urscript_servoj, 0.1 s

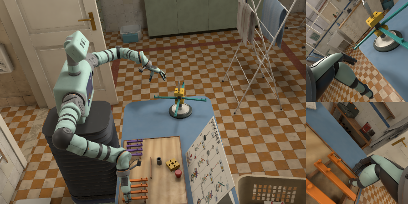R joints 27 108 -55 111 79 -79 149, 333 -596 51, 0 1 -100, 0 -100 -1, 20, tips 13 23 105, 20 55 105, 6 56 105. L joints 50 65 -33 122 80 -101 88, 505 241 150, 0 0 -100, -100 0 0, 81, tips 13 10 103, 18 -89 104, 3 -90 105. Torso joints 223. Base. Camera 556 -1429 1256, -5 79 -61, 99 -2 -10
servoj([0.4692, 1.8816, -0.9622, 1.9389, 1.3861, -1.3802, 2.6029]) # right
rq_move(191) # right
set_thumb([0.013, 0.023, 0.105]) # right
set_index([0.020, 0.055, 0.105]) # right
set_middle([0.006, 0.056, 0.105]) # right
servoj([0.8645, 1.1416, -0.5790, 2.1240, 1.4005, -1.7594, 1.5354]) # left
rq_move(0) # left
set_thumb([0.013, 0.010, 0.103]) # left
set_index([0.018, -0.089, 0.104]) # left
set_middle([0.003, -0.090, 0.105]) # left
set_torso([0.223])
set_base([0.000, 0.000, 0.0000])

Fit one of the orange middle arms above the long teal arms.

servoj([0.4598, 1.8501, -0.9680, 1.9240, 1.3555, -1.3852, 2.6314]) # right
rq_move(222) # right
set_thumb([0.013, 0.029, 0.105]) # right
set_index([0.020, 0.052, 0.105]) # right
set_middle([0.006, 0.051, 0.105]) # right
set_base([0.000, 0.000, -0.0001])
